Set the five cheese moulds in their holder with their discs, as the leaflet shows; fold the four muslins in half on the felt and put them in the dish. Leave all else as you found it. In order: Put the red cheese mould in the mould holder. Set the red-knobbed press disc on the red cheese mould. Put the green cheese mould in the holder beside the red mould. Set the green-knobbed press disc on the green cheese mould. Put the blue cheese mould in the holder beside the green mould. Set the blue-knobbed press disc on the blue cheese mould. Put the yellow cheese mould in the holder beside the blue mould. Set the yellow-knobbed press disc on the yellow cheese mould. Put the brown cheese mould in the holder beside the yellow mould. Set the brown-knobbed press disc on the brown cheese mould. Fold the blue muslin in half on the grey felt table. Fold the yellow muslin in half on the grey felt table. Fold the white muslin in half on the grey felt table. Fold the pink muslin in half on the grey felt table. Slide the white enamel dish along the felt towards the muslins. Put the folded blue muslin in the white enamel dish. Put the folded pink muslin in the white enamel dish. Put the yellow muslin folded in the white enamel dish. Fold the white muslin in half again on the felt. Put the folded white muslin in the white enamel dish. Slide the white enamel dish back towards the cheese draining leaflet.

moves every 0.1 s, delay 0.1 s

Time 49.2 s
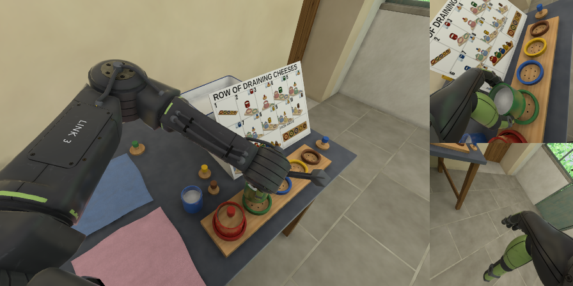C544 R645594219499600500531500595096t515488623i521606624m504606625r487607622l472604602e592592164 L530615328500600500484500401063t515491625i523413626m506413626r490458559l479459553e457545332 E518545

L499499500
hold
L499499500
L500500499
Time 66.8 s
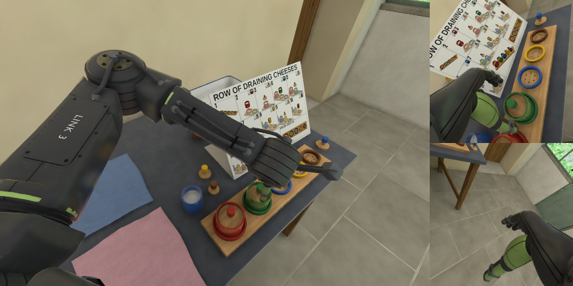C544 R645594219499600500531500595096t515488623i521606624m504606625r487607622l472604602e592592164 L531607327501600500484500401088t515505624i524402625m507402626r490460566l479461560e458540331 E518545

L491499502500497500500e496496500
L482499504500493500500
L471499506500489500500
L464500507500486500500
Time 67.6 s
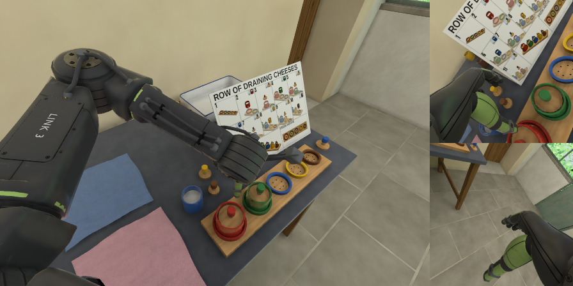C544 R645594219499600500531500595096t515488623i521606624m504606625r487607622l472604602e593592164 L510607330501600500514500401088t515505624i524402625m507402626r490460566l479461560e445539332 E518545

L462503499500485501500e479503498
L461508498499484500500e477506497
L461513496499484500500
L463517494500485500500
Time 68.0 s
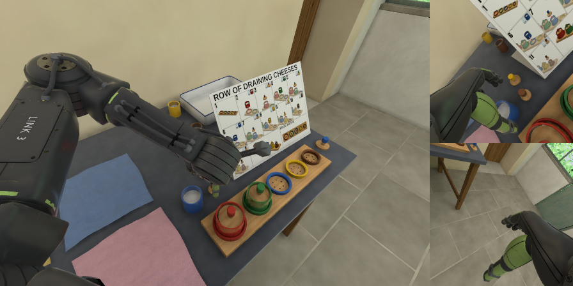C544 R645594219499600500531500595096t515488623i521606624m504606625r487607622l472604602e593592164 L493609330501600500537500407088t515505624i524402625m507402626r490460566l479461560e434540331 E518545

L471515494500489500500
L479511495500492501500
L488506498500495501500
L496502500
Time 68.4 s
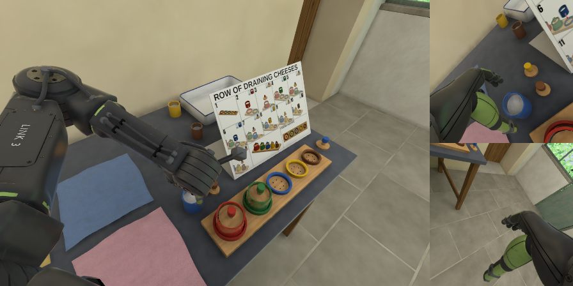C544 R645594219499600500531500595096t515488623i521606624m504606625r487607622l472604602e593592164 L482615327500600500551500414088t515505624i524402625m507402626r490460566l479461560e427545329 E518545

hold
hold
L499504501
L500510501
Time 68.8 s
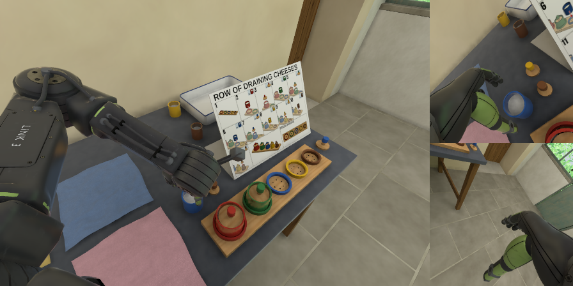C544 R645594219499600500531500595096t515488623i521606624m504606625r487607622l472604602e593592164 L482615327500600501552500414088t515505624i524402625m507402626r490460566l479461560e427546329 E518545

L500515501
L500519501
L500521501e506510502
L500520500
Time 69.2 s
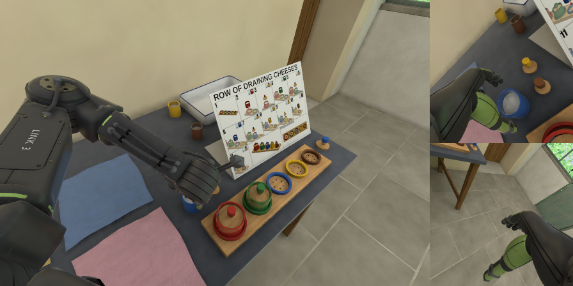C544 R645594219499600500531500595096t515488623i521606624m504606625r487607622l472604602e593592164 L482623327500600500552500414088t515505624i524402625m507402626r490460566l479461560e428550330 E518545

L499516500
L499512500
hold
L499501501
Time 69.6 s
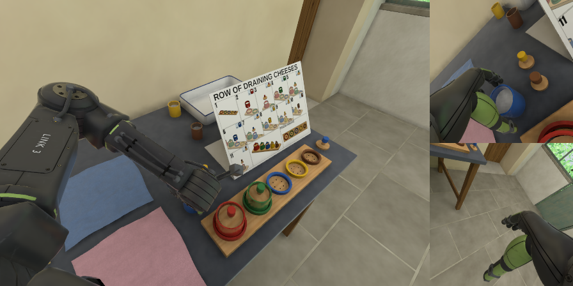C544 R645594219499600500531500595096t515488623i521606624m504606625r487607622l472604602e593592164 L482629327500600500551500414088t515505624i524402625m507402626r490460566l479461560e429554330 E518545

hold
hold
Lt500494500i500506500m500506500
Lt500488500i500512500m500512500
Lt500489500i500512500m500512500
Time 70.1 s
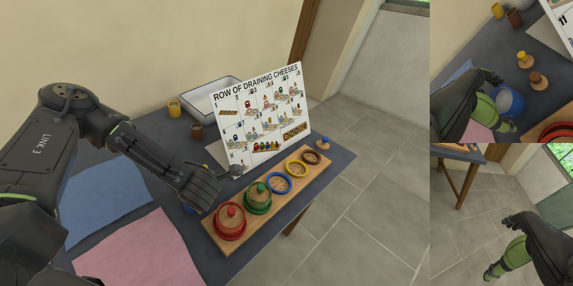C544 R645594219499600500531500595096t515488623i521606624m504606625r487607622l472604602e593592164 L482629328500600500551500414081t515502625i524406626m507405626r490460566l479461560e429554330 E518545

Lt500490500i500510500m500510500
Lt500497500i500502500m500502500l500500499
Lt500497500i500503500m500503500l501500500
Li500501500
Lt500493500i500505500m500505499r500499498l500499499
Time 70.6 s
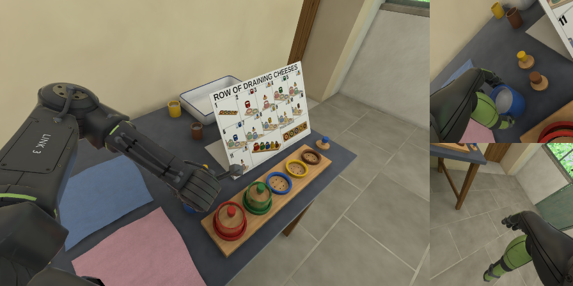C544 R645594219499600500531500595096t515488623i521606624m504606625r487607622l472604602e593592164 L482629328500600500551500414060t515491625i524417625m507416626r490460566l479461560e429554330 E518545

Lt500487499i500507499m499506498r500500497l500500497
Lt501487499m499506499l501500497
Lt501486499i499508500m500507499r500500497l501499497
Lt501490499i499506500m500506499r500500497l501499497
Lt500493500i499505500m500505500
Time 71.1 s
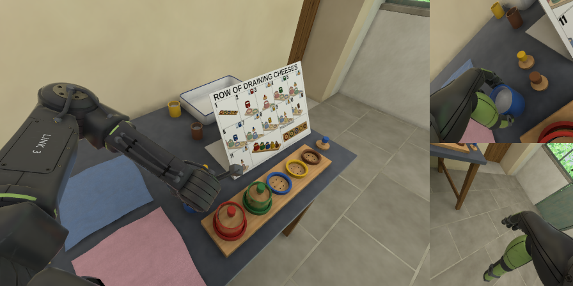C544 R645594219499600500531500595096t515488623i521606624m504606625r487607622l472604602e593592164 L482629328500600500551500414056t515489625i524418625m506419625r490460563l479461556e429554330 E518545

Lt500495500i500503500m500503500r500500497l500500498
Lt500496500m500502500r500499498l500499498
L499498500t500497500i500501500m500501500l500499500
L499490500t500497500r500499501l500500502
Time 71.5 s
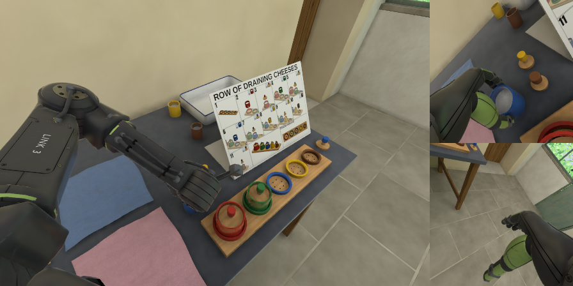C544 R645594219499600500531500595096t515488623i521606624m504606625r487607622l472604602e593592164 L482629328500600500551500414057t515491625i524419626m506419625r490460559l479459553e429554330 E518545

L499479500r500500502
L500467500t501495500i500502500r500500502l500501502e495479499
L501460501500501500500t501493500i499503500m500503500e496473498
L507460503500504500500m500503499r500499499l500500499e500469498
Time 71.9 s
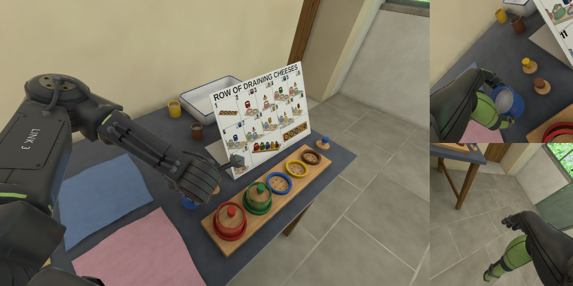C544 R645594219499600500531500595096t515488623i521606624m504606625r487607622l472604602e593592164 L482619327500600501551500414057t515491625i524418626m506419626r490459561l479460556e428550330 E518545

L515463505500507500500r500499498l500499498e507466498
L527467508500508500500t500495499e518470500
L536471511500509500500e525478501
L539479510499510500500t500496500l501500500e526487502
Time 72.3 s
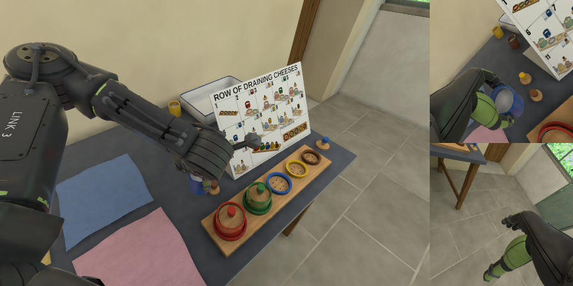C544 R645594219499600500531500595096t515488623i521606624m504606625r487607622l472604602e593592164 L491604330500600501542501409057t515490624i523418626m506419625r490458560l478459554e431536329 E518545

L539486509499512500500i500502500m500502500r500500501l501501501e525492502
L540489508500513500500t499497500e528493501
L542491507501514499500t499497500m500501500r500501502l500501502e528495501
L543493506501514499500e528497500
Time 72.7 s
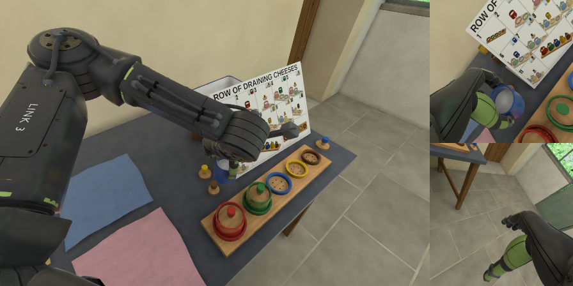C544 R645594219499600500531500595096t515488623i521606624m504606625r487607622l472604602e593592164 L509598334499600500525500403057t515491624i523418626m506419625r491459560l479460555e443531330 E518545

L543495507500514499500t500496500e528499499
L543497508500514500500t501495500m501502500e528501499
L543498509500513500500e528505499
L545503511500512499500l500500499e530512499
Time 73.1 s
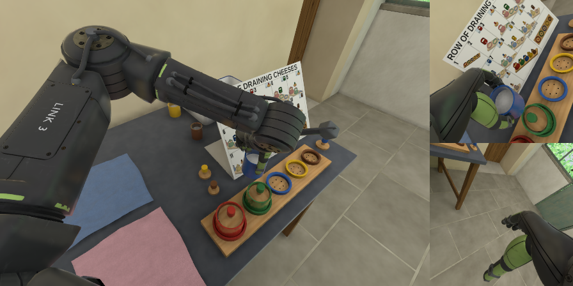C544 R645594219499600500531500595096t515488623i521606624m504606625r487607622l472604602e593592164 L528596337499600500504500400057t515491625i524418626m507418626r491459562l479460556e455531330 E518545

L546508513500511499500
L539512512501511499500t500496500
L530516509501510499500
L519525507500506499500
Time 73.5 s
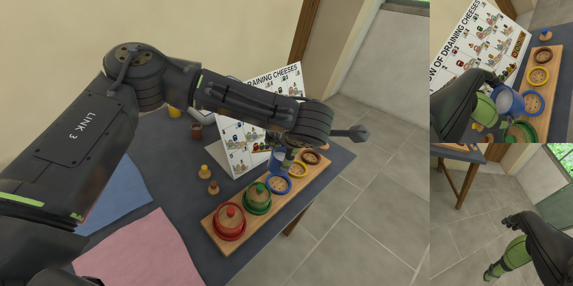C544 R645594219499600500531500595096t515488623i521606624m504606625r487607622l472604602e592592164 L546601342499600500488500401057t515491625i524418626m507418626r491459562l478460555e467536329 E518545

L509533504l501500501
L502533502t500497500
L500527501e507513499
L500515500e504506499
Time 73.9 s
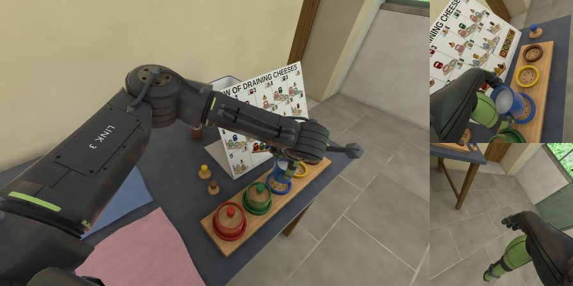C544 R645594219499600500531500595096t515488623i521606624m504606625r487607622l472604602e592592164 L551614344500600500484499401057t515491625i524418626m507419626r491459562l479461556e472545328 E518545

L499504499t500495500
Lt500493499i500503499m499503499r499499499l500499499
hold
Lt500495500r500499498
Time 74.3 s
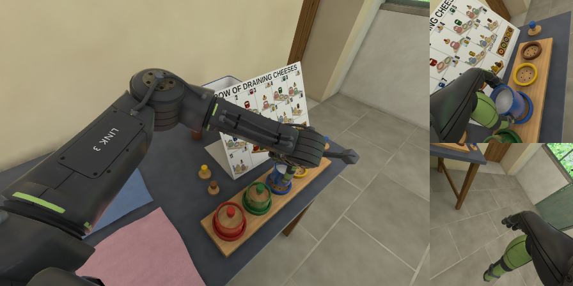C544 R645594219499600500531500595096t515488623i521606624m504606625r487607622l472604602e592592164 L551617344500600500484500401057t515490624i524419625m506419626r490459561l479460556e473547328 E518545

Lt500496500i500502500m500502500r500500499
Lt500497500
L498498500t500497500i500501500m500501500r500501501l500501501
Lt500498500r500501502
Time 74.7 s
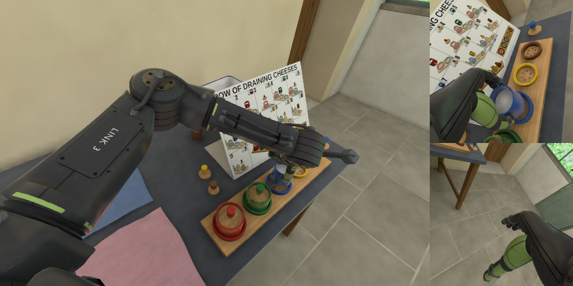C544 R645594219499600500531500595096t515488623i521606624m504606625r487607622l472604602e592592164 L551617344500600500484500401057t515491624i524418625m506419626r490459560l479460555e473547328 E518545

Ll500501502
Lr500500502
hold
L500499499
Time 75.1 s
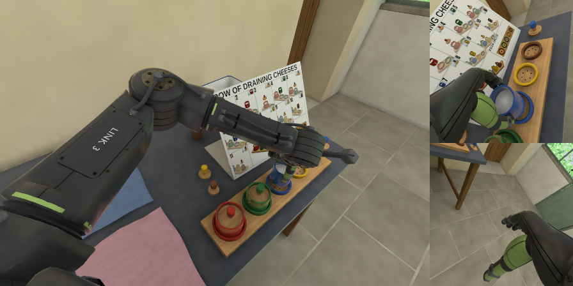C544 R645594219499600500531500595096t515488623i521606624m504606625r487607622l472604602e592592164 L551617344500600500484500401058t515491624i524418625m506418626r490459563l478461557e473547328 E518545

L500501499
L500504499
L499506499
L499507499
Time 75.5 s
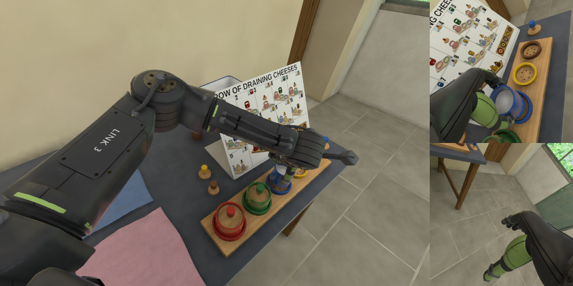C544 R645594219499600500531500595096t515488623i521606624m504606625r487607622l472604602e592592164 L551618344500600500484500401058t515491624i524418625m506418626r490459563l478461557e473547328 E518545

L499507499
L499508500
L499508500
L499507500
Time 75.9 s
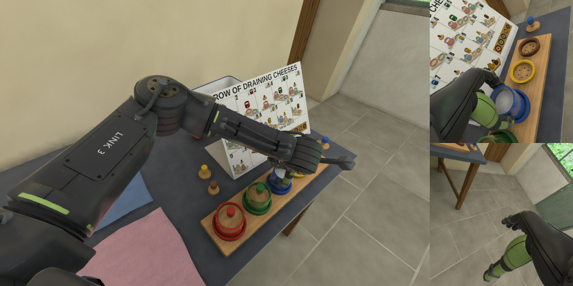C544 R645594219499600500531500595096t515488623i521606624m504606625r487607622l472604602e592592164 L551622343500600500484500401058t515491624i524418625m506418626r490459563l478461557e474550328 E518545

L499505500
L499502500
hold
hold
L499501500t500498500
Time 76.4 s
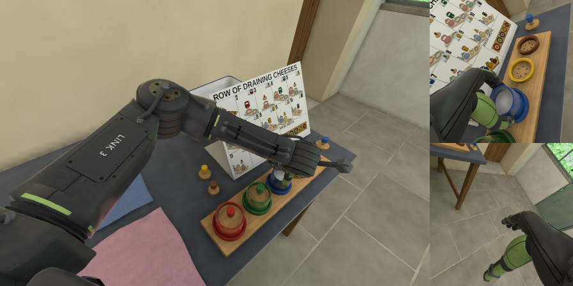C544 R645594219499600500531500595096t515488623i521606624m504606625r487607622l472604602e592592164 L551624344500600500484500401058t515491624i524419625m506419626r490459563l478461557e474551328 E518545

Lt500501500i500501500m500501500
Lt500502500i500498500m500498500
Lt500504500i500495500m500495500
L499499499t500510500i500488500m500487500r500500501l500500501
Lt500507500m500489500r500500502
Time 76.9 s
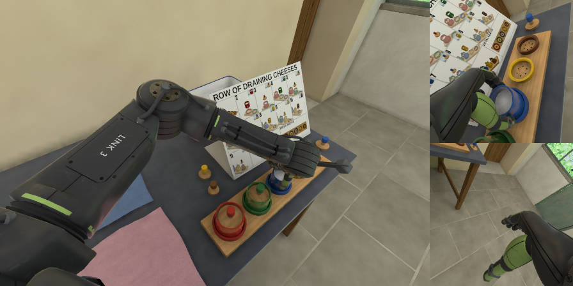C544 R645594219499600500531500595096t515488623i521606624m504606625r487607622l472604602e592592164 L551625343500600500484500401061t515493624i524417625m506417625r490459563l478461557e474552328 E518545

Lm500493500l500500502
Lm500499500r500500502
Ll501500501
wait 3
L499494500
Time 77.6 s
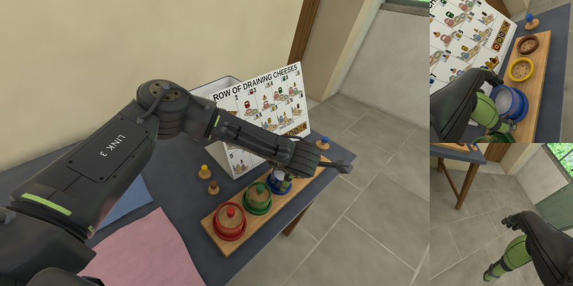C544 R645594219499600500531500595096t515488623i521606624m504606625r487607622l472604602e592592164 L551624343500600500484500401079t515500624i524407625m506407626r490459566l479461559e474552328 E518545

L499485500
L499473500e498481500
L499462500
L499460500
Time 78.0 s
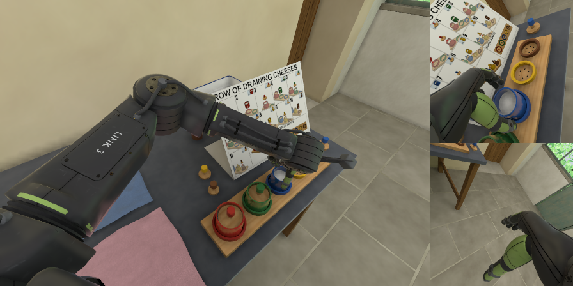C544 R645594219499600500531500595096t515488623i521606624m504606625r487607622l472604602e592592164 L551618343500600500484500401079t515500624i524407625m506407626r490459566l479461559e474548328 E518545

L498467500
L498480500
L499491500
hold
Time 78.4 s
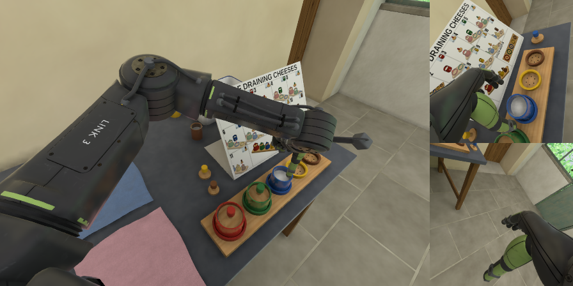C544 R645594219499600500531500595096t515488623i521606624m504606625r487607622l472604602e592592164 L551605343500600500484500401079t515500624i524407625m506407626r490459566l479461559e472540328 E518545

hold
hold
B503497496
B511488486
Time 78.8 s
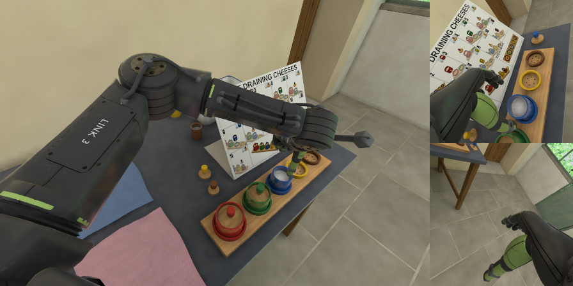C544 R645594219499600500531500595096t515488623i521606624m504606625r487607622l472604602e592592164 L551604343500600500484500401079t515500624i524407625m506407626r490459566l479461559e472540328 E518545

B521476472
B529465461
B533460455
B533460456
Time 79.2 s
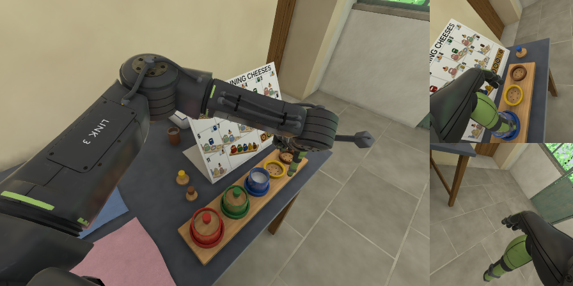C544 R646594219500600500531500595096t515488623i521606624m504606625r487607622l472604602e592592165 L552604344501600500484500401079t515500624i524407625m506407626r490459566l479461559e469540327 E518545

B529466462
B521476472
B509489486
hold
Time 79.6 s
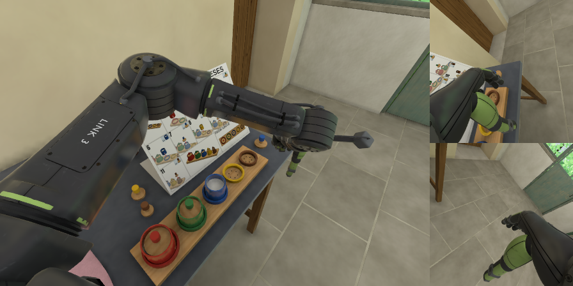C544 R644595218499600500531500595096t515488623i521606624m504606625r487607622l472604602e589592163 L550605343499600500484499401079t515500624i524407625m506407626r490459566l479461559e468540327 E518545

hold
hold
hold
hold
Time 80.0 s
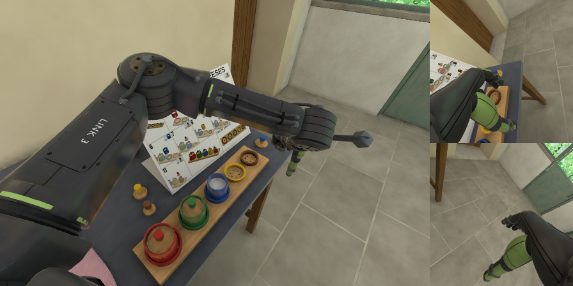C544 R645593219500600500531500595096t515488623i521606624m504606625r487607622l472604602e593592164 L551604344501600500484500401079t515500624i524407625m506407626r490459566l479461559e473540329 E518545

hold
hold
hold
hold
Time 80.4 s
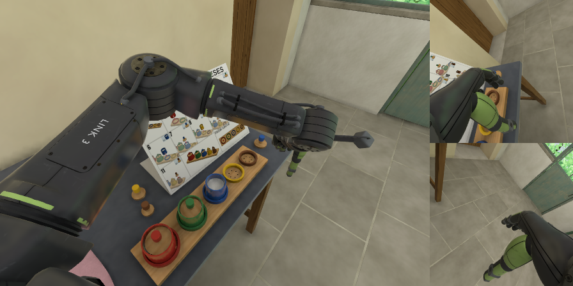C544 R645594219499600500531500595096t515488623i521606624m504606625r487607622l472604602e592592164 L551604343500600500484500401079t515500624i524407625m506407626r490459566l479461559e472540328 E518545

L499499509500501500500t500496500i500505500m500503499
L499500520500502500500t500488500i500513500m500512499
L497502531500504500500t500488500i500513500m500512500
L496504539500505500500t500490500i500506500m500506500
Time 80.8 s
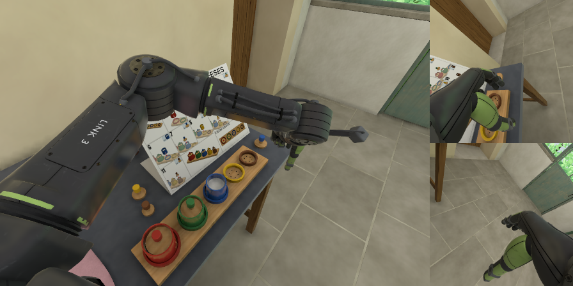C544 R645594219499600500531500595096t515488623i521606624m504606625r487607622l472604602e592592164 L551605349500600500482500402064t515493624i524415625m506414625r490459566l479461559e471541329 E518545

L495506541500505499500t500496500i500503500m500504500
L495507540501505499500t500501500i500501500m500501500e497508502
L495508539501505500500t500497500i500504500m500503500r500500499l500500499e500508501
L496509538500506500500t500498500i500501500r500501500l500500501e501510500
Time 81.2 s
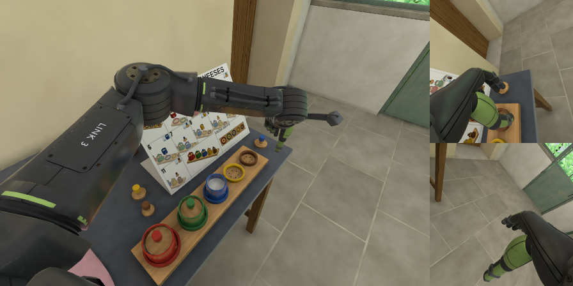C544 R645594219499600500531500595096t515488623i521606624m504606625r487607622l472604602e592592164 L549608367500600500474500403053t515488624i524420625m506419625r490459566l479461559e468545330 E518545

L495510537500506499500t500495500i500502500m500502500l500500499e501512500
L494513536501505499500t500499500i500499500m500500501r500500501l500500501e503513499
L494515535501505499500m500499500
L494519532501505500500t500501500
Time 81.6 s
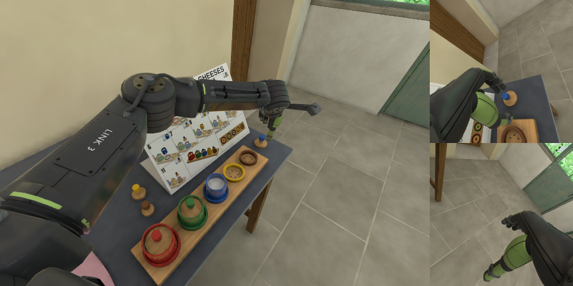C544 R645594219499600500531500595096t515488623i521606624m504606625r487607622l472604602e592592164 L547613383500600500466500406048t515484624i524422625m506421626r490460566l479461559e469549330 E518545

L495518525501504500500t500501500
L497514517501503499500
L497507509m500501500
hold
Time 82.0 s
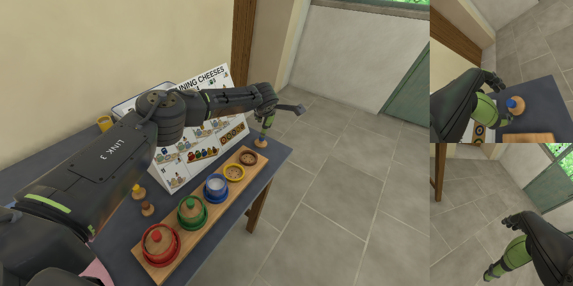C544 R645594219499600500531500595096t515488623i521606624m504606625r487607622l472604602e592592164 L545621393500600500461500408050t515485624i524421625m506420625r490460566l479461560e473557328 E518545

L499498499500500500500
L499498499
hold
hold
hold
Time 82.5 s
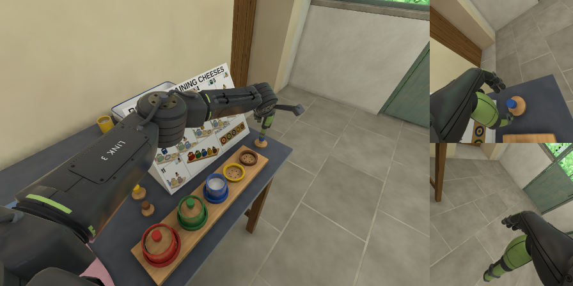C544 R645594219499600500531500595096t515488623i521606624m504606625r487607622l472604602e592592164 L546621393500600500461500408049t515485624i524421625m506421625r490460566l479461560e473557328 E518545

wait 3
L499502500
L498506501
L498511501
L497514502
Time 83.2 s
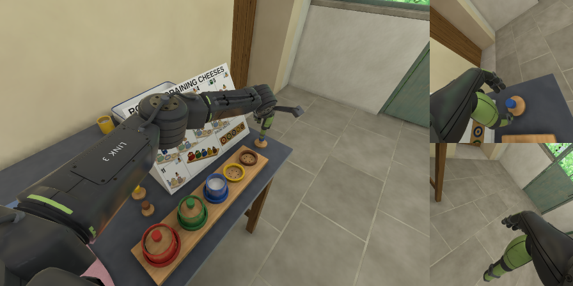C544 R645594219499600500531500595096t515488623i521606624m504606625r487607622l472604602e592592164 L545623393500600500461500408049t515485624i524421625m506421625r490460566l479461560e474558328 E518545

L498516501
L499515500
L500512499
L499508499
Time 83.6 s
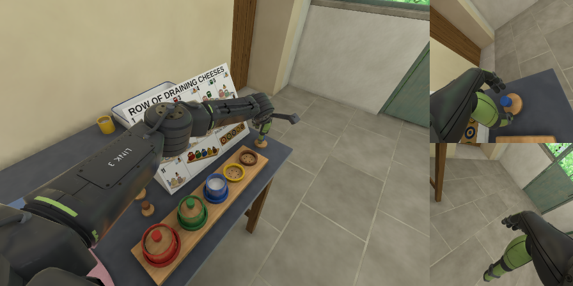C544 R645594219499600500531500595096t515488623i521606624m504606625r487607622l472604602e592592164 L545630394500600500461500408049t515485624i524421625m506421625r490460566l479461560e475563327 E518545

hold
L498501500
hold
hold
